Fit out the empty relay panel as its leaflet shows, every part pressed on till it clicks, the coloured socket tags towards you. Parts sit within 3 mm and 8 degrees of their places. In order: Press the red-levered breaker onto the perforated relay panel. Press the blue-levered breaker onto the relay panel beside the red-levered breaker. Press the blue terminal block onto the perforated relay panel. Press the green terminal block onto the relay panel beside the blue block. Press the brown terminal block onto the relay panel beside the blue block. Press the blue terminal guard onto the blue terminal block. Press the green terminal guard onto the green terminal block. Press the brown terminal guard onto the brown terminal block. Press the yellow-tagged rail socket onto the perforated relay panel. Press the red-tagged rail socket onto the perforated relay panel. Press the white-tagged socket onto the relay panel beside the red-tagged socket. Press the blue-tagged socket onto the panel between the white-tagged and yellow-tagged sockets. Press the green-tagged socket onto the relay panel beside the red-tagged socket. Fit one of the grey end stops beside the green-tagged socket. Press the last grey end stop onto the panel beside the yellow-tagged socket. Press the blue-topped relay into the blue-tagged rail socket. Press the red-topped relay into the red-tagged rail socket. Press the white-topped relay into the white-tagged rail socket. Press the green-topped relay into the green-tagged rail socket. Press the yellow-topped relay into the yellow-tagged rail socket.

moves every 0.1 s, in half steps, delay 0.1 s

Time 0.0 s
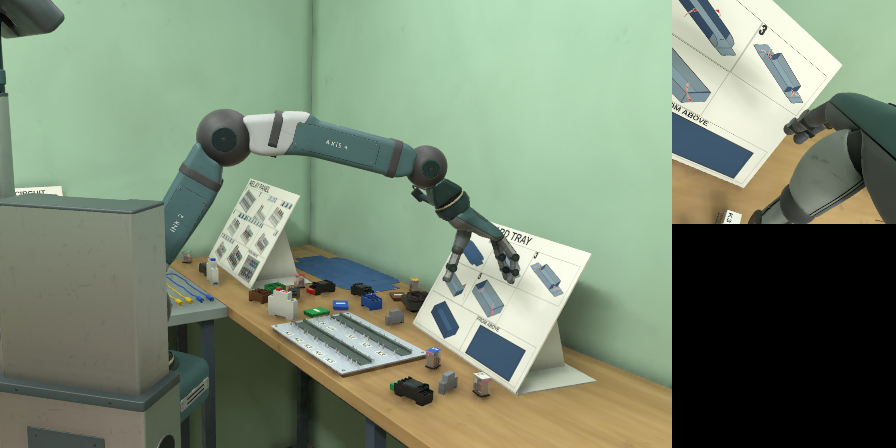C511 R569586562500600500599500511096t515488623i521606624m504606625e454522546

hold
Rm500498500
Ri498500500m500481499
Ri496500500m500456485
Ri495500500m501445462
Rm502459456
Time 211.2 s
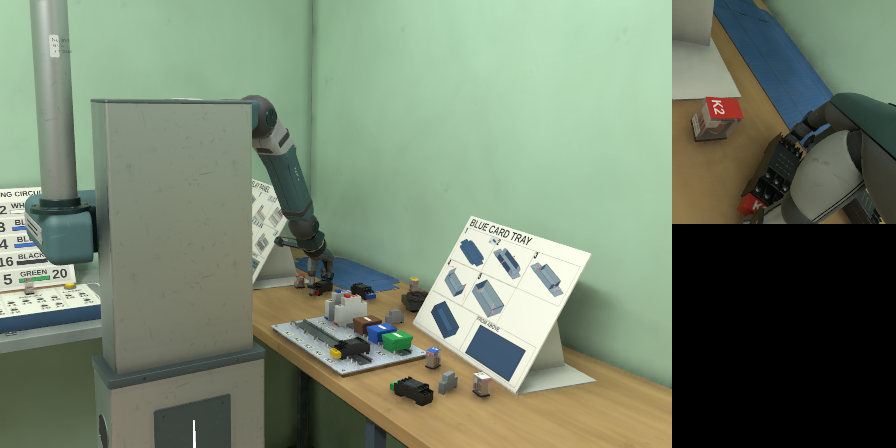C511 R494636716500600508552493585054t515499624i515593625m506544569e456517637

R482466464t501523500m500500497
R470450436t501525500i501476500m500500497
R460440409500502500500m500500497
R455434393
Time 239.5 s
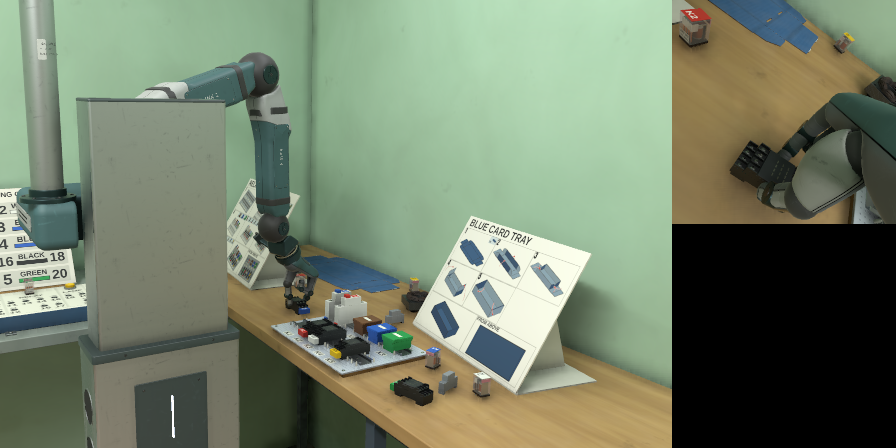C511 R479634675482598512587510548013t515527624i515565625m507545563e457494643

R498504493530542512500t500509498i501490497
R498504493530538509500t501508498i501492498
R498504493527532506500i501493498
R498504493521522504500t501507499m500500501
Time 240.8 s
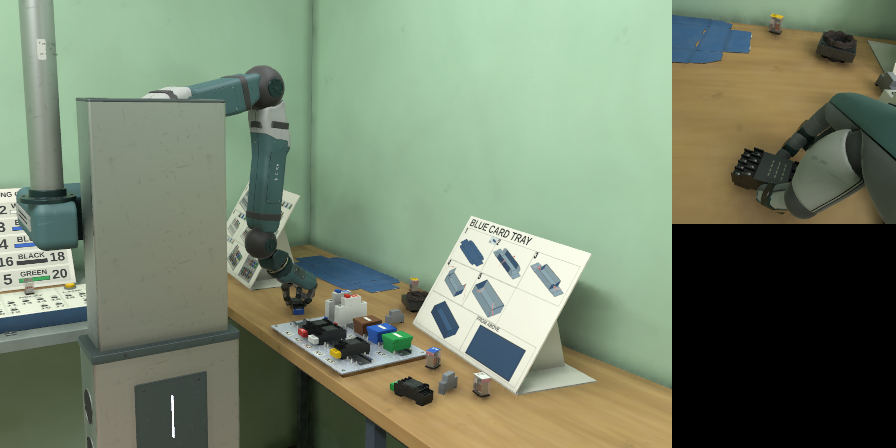C511 R479635674485586549599510512014t515526625i516565626m507545565e460500644

R500476500t500497500i500503500
R499454501499496499500t500495500i500505500
R492440506491482489500t500484500i500517500m500499504
R482438510483464478500t500475500i499526500m500499507
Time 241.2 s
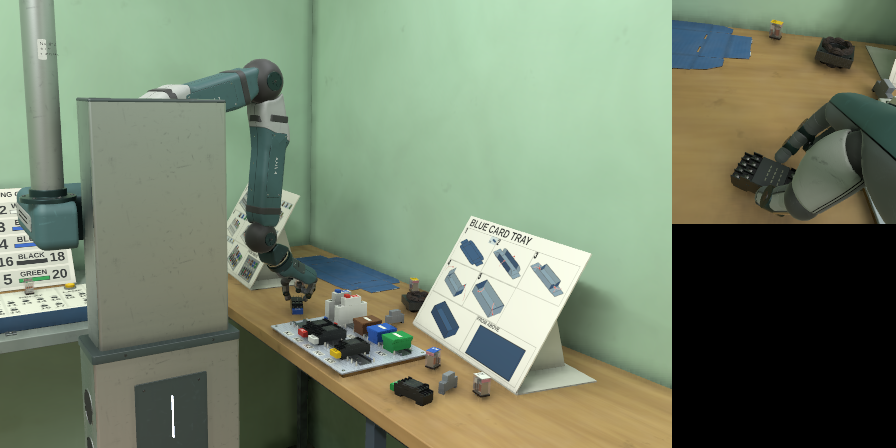C511 R479630674485586548599510513019t515523625i516569626m507545564e459495643

R466450515478452471500t501474500i500528500m499499507
R451468519478446468500t500481499i500518499m499500506
R441482521479444467500t500491499
R437492525479442467500
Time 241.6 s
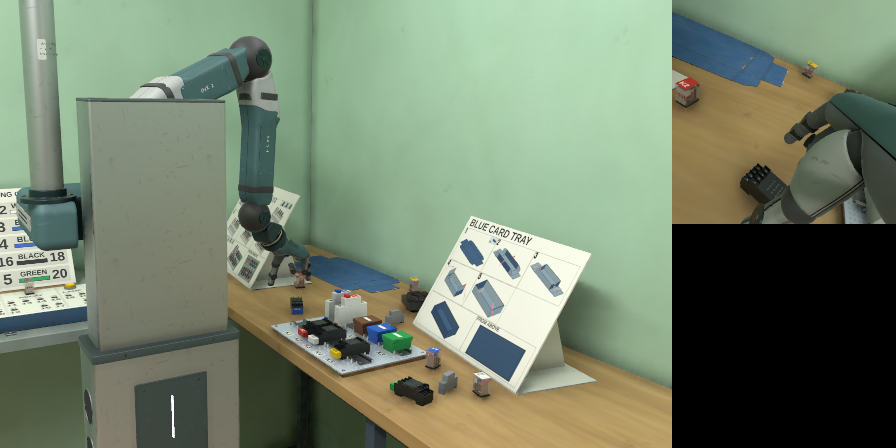C511 R473619676491595531590495544062t515495625i515599625m506543572e452484643

R439498535479442467500i500501500
R444500544482442466500
R450500555484442465500
R455500565485442464500
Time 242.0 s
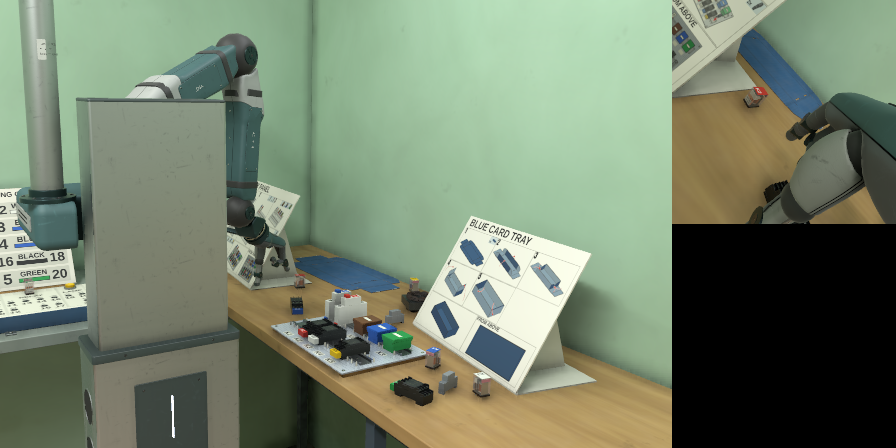C511 R461619682506599515559484579066t515492624i515602625m506544574e444483649

R459500574486444462500
R462502580486444462500
R463504573488446461500
R466504562488450461500
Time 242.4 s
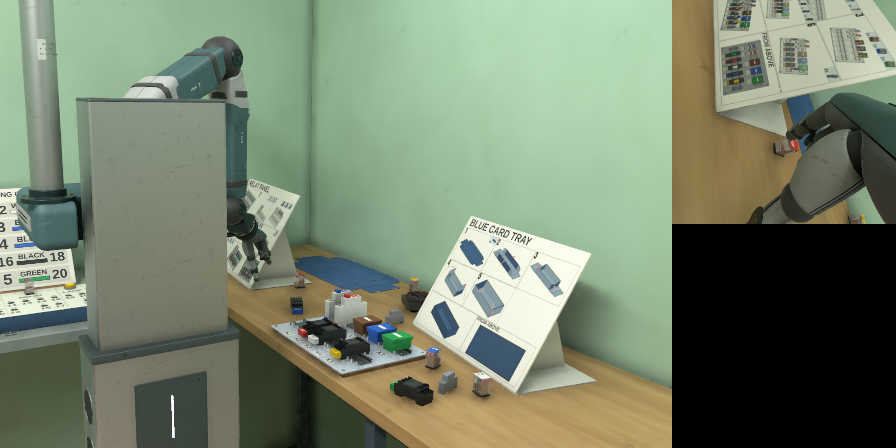C511 R454619697529595511515484597066t515492624i515602625m506544574e434484655

R474504542491458463500
R482506524494468469500
R490504510497482483500
hold
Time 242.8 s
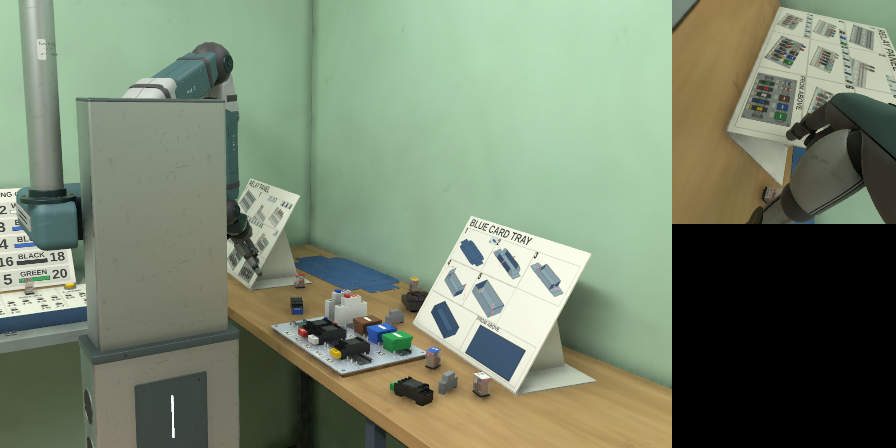C511 R450619707549585517480492598066t515492624i515602625m506544574e428488659

hold
hold
B496500500
B486500500
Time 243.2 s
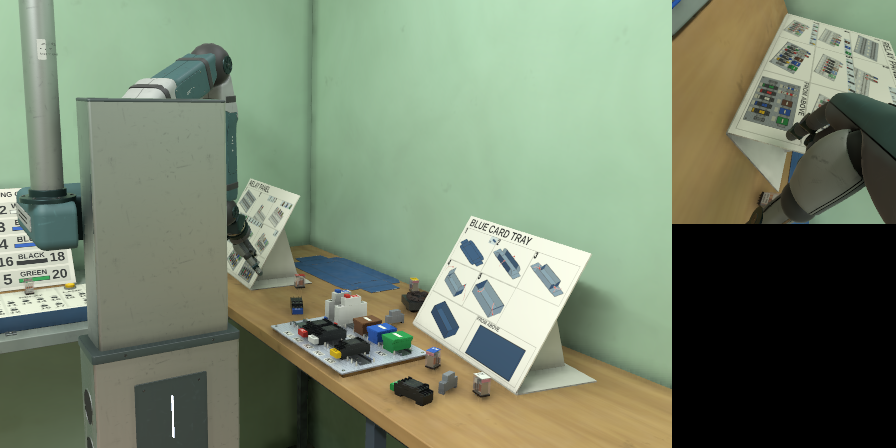C511 R449619708551584518477493597066t515492624i515602625m506544574e428488659

B471500500
B457500500
B448500500
B444500500
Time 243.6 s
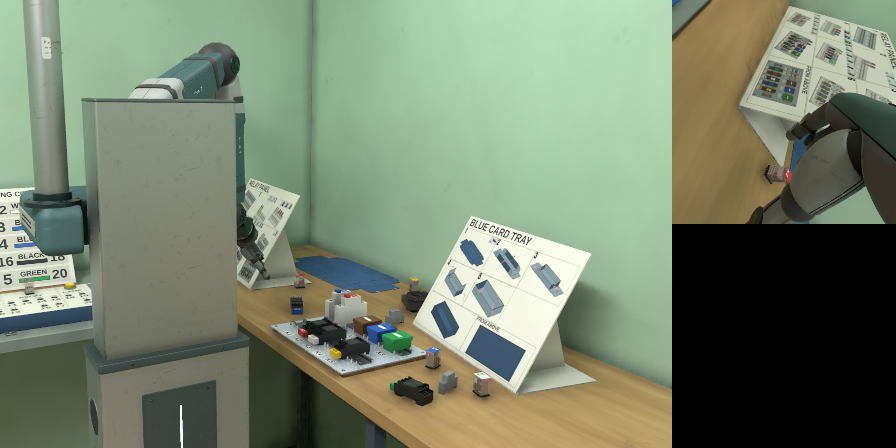C511 R457619695551584518478493597066t515492624i515602625m506544574e434488649

B444500500
B449500500
B459500500
B472500500
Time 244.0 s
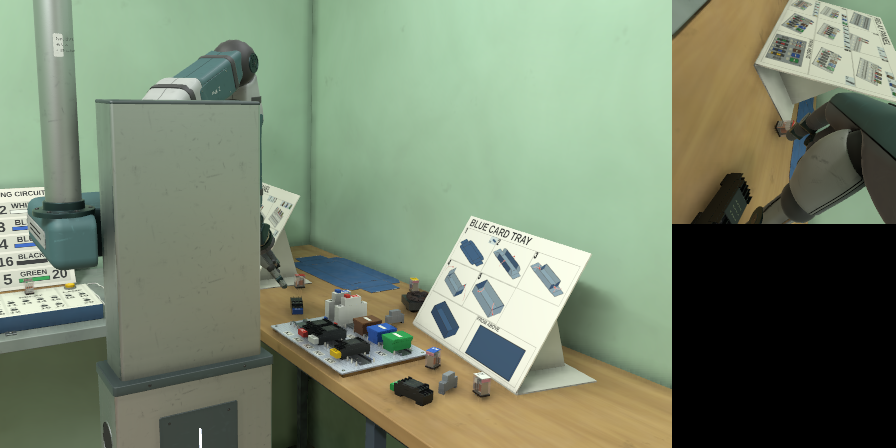C511 R469619675551584518478492597066t515492624i515602625m506544574e446488629

B487500500
hold
hold
hold
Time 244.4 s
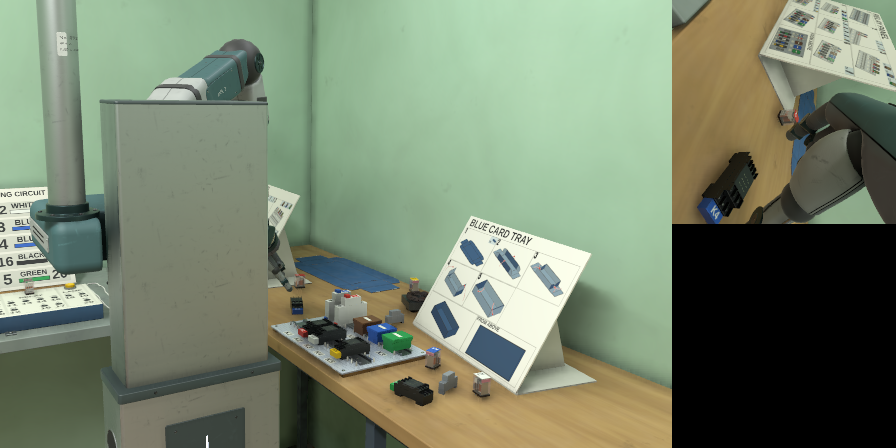C511 R471620671551584518477493597066t515492624i515602625m506544574e450488623

hold
hold
hold
R519524509499508507500
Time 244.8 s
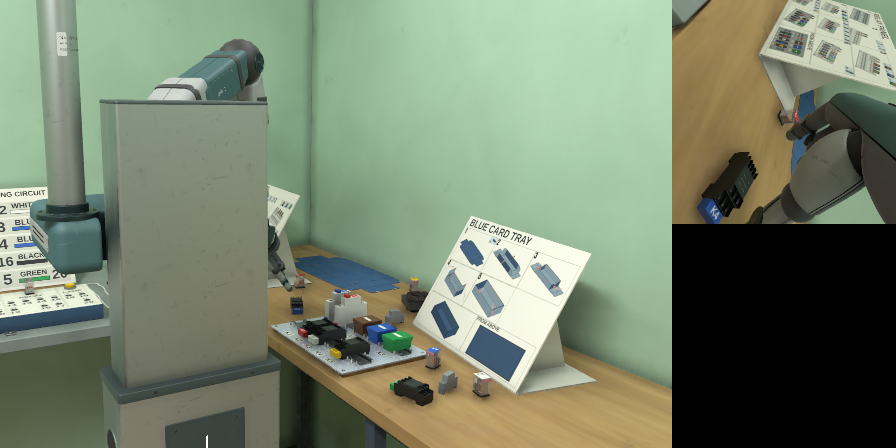C511 R471619671551584518478493597066t515492624i515602625m506544574e450488623

R537546516497516511500
R536558515497514511500
R523556511499510507500
R510548504499506504500
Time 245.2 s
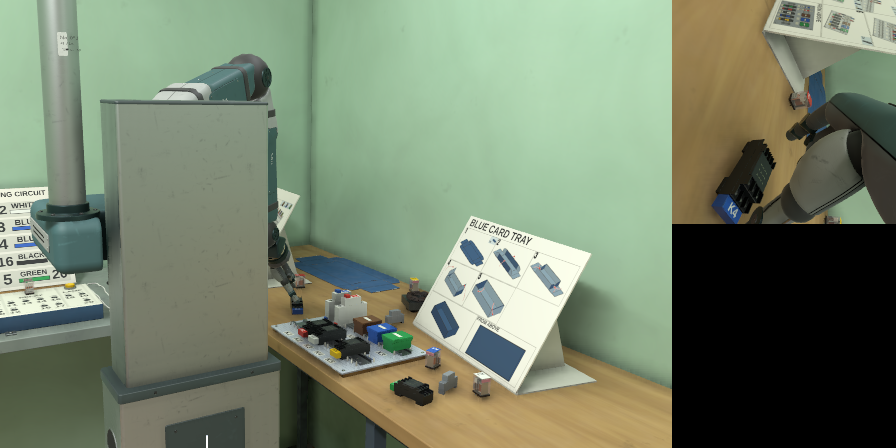C511 R477630674546588512487493599066t515492624i515602625m506544574e454495625

R503536500
R500520500
hold
hold
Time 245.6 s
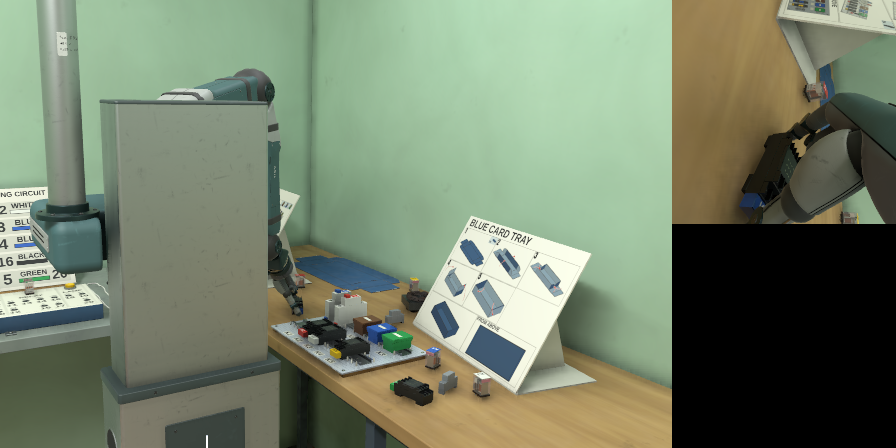C511 R478636674545589511489493599066t515492624i515602625m506544574e455503626

hold
hold
Rt500505500i500494500
R500500500501502501500i500490500
R503498500500512511500i500495500
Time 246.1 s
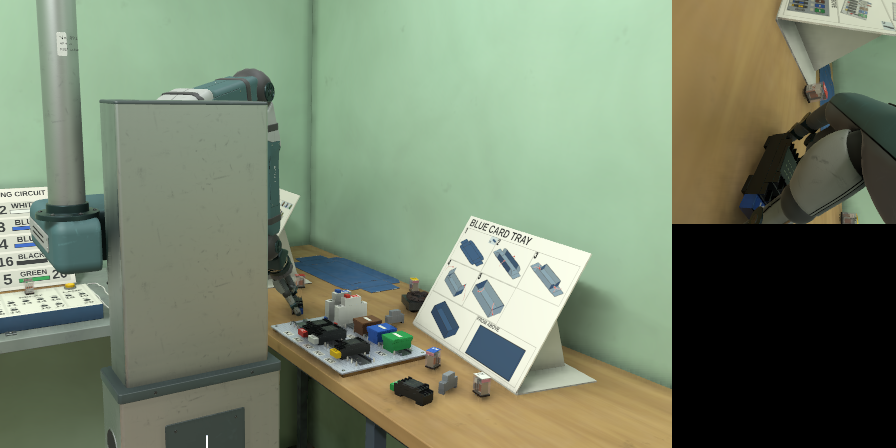C511 R478636674545589511489493599061t515495625i515597626m506544574e455503626

R504498501499522524500t500504500i500497500
R506498503499532533500t500501500i500498500
R507498501502540538500t500503501i500495501m500500499
R506498500507544539500m500500497
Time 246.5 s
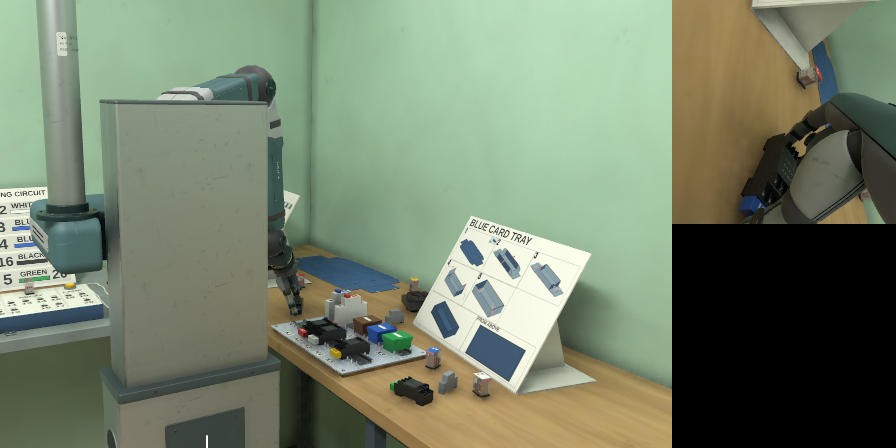C511 R478636674529596505509493599056t515497624i515593625m506544574e456501625

R506498500508546538500t500504501
R507500498511544535500t501504500m500500497
R507500498515542531500
R506502497513534524500i500496500
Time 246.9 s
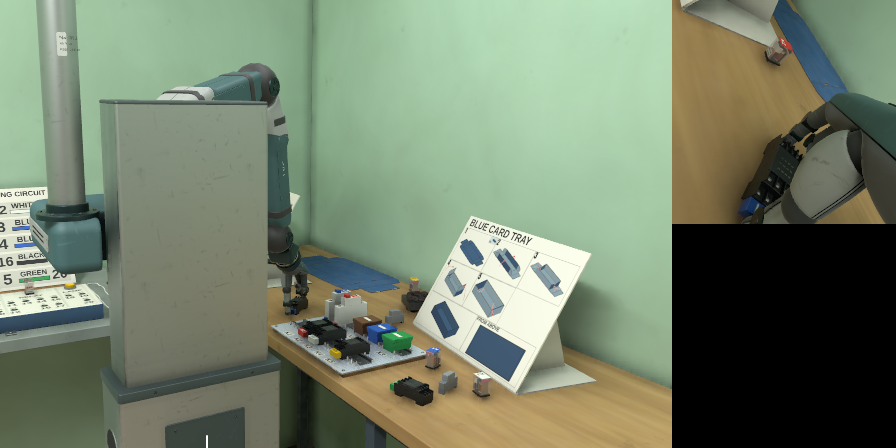C511 R479636674503600507544493590055t515498625i515593626m506544570e458500624

R503502497510522515500
R500502500498494496500
R496502502487470479500
R496500502490474482500
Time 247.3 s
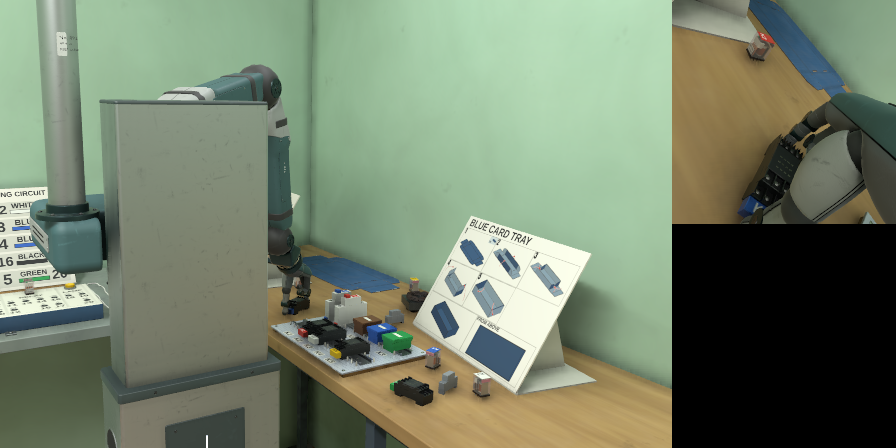C511 R479636674499600509549493587056t516497624i515592625m506544570e459501624

R499500501496490493500
hold
hold
R500500500t499506501i501495500
R500494497t499513502i501488501m500500499
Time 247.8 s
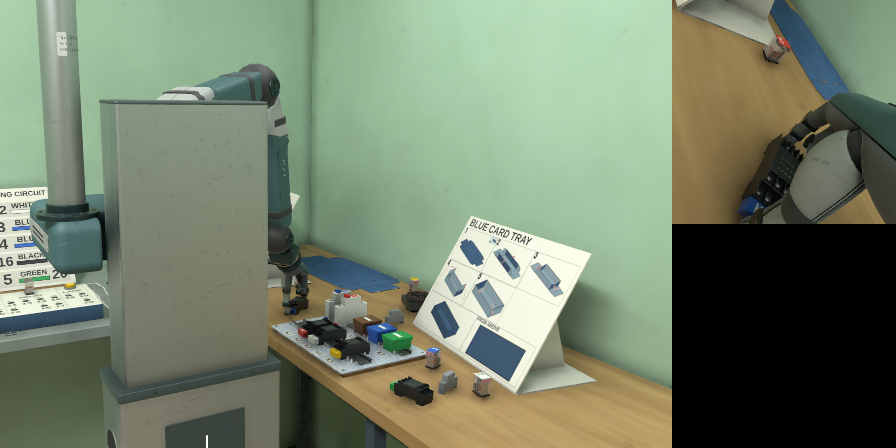C511 R479636674504600506542493591056t516497624i515592625m506544570e459500624

R494478486t499522501i501480500m500500497
R488456469t500524501i501477500
R480434442t501523500m500500497
R476418418500504500500m501500497
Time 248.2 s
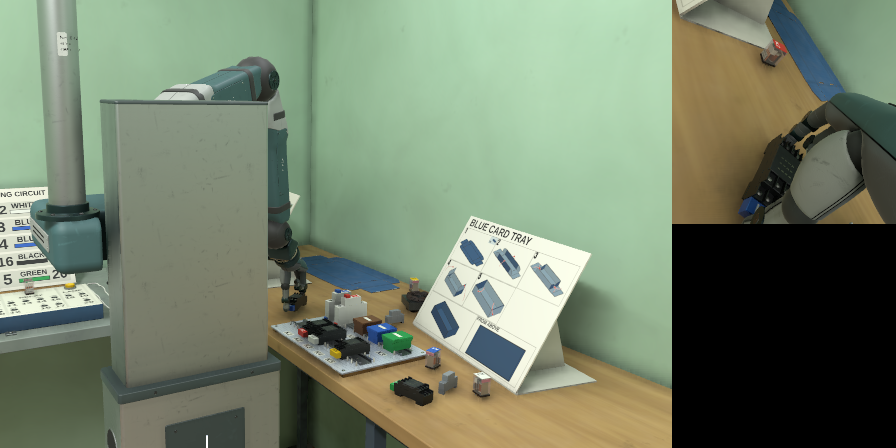C511 R477631671504600506542493591053t514499625i515591626m506544567e458495623

R482412403500506500500
R496414397500510500500i501477499m500501498
R529430398499520501500
R561450398499528501500
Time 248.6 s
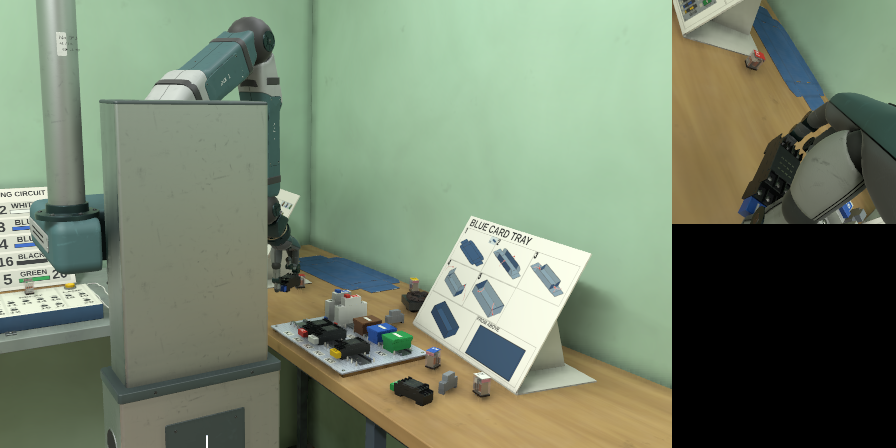C511 R474613651505600506546492588053t514499625i515591626m507544564e457475612

R587474400499534501500
R598492400499538501500
R594500390499538501500
R581506381499538499500
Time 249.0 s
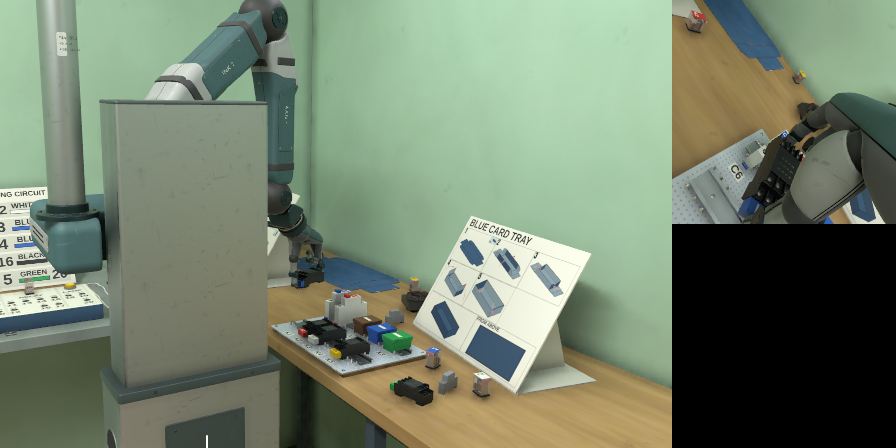C511 R490606630505600505566493575054t514499625i515591625m506545564e466468598

R561528381499536499500
R546554391499532499500
R531574424499522499500
R517582459499512499500
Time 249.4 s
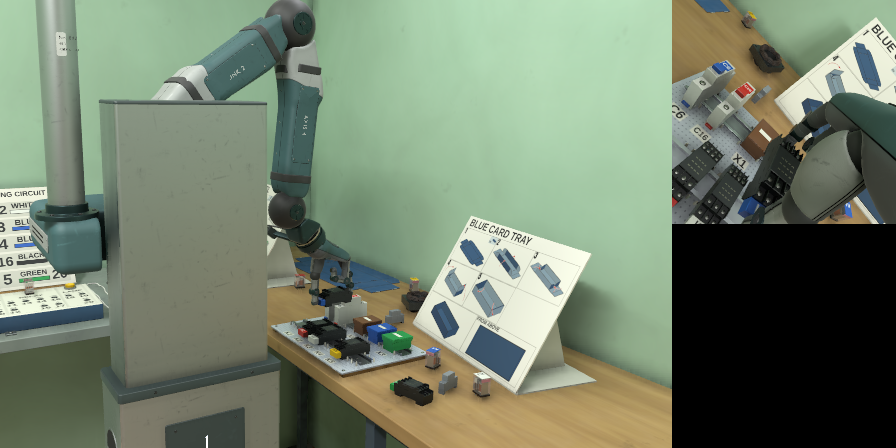C511 R503612607506600504583493555054t515499625i515591625m506545564e481473588

R507574479
R503556489
R503530494
hold
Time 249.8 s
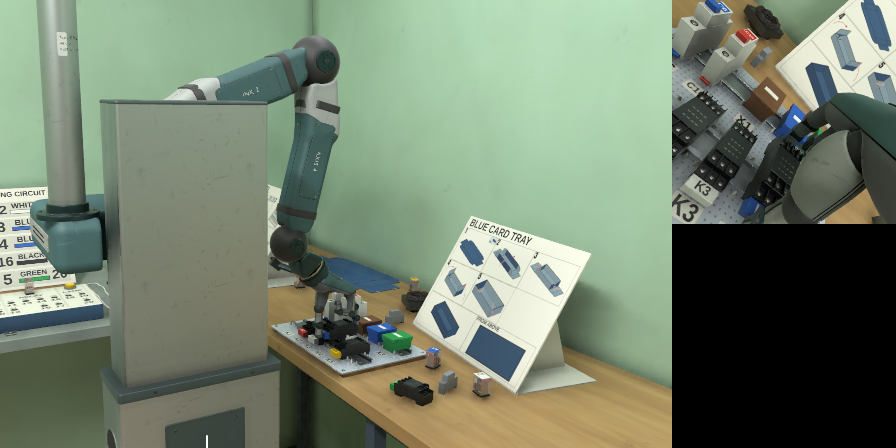C511 R505627602506600503586493551054t515499625i515591625m506545564e491489589

hold
hold
R501504499501502501500t502535498i502467496m500500499
R501510499t503542496i503461494
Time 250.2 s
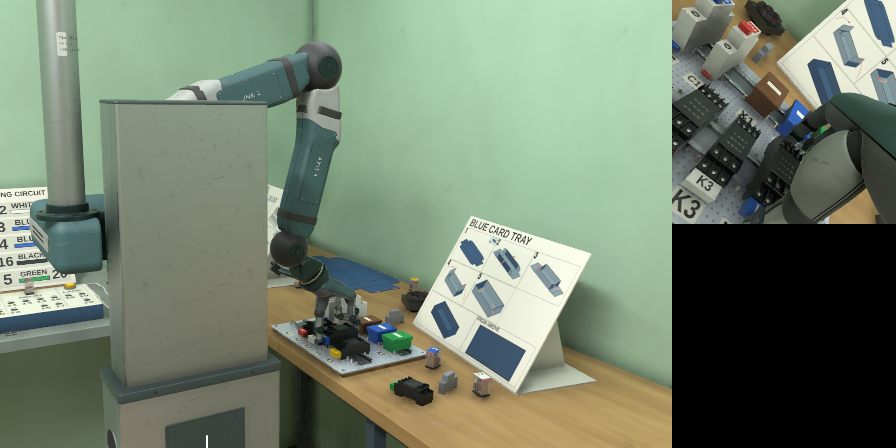C511 R505628601507600503586493551054t515499625i515591625m506545564e491491589

R501512499500502503500t503543495i504459493
R500512500
R500510500500500500500
R500510500
